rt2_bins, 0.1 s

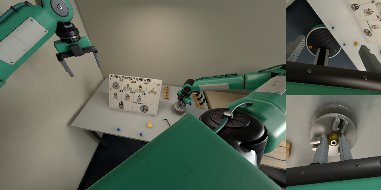R 337 -574 76, 0 -1 -100, -96 29 0, 21. L 579 -50 469, 0 0 -100, 0 -100 0, 110. Base. Camera 120 -47 705, 56 -39 -73, -57 -82 0

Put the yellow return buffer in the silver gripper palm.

0 128 128 128 128 128 128 175 128 128 128 128 128 128 0 128 128 128
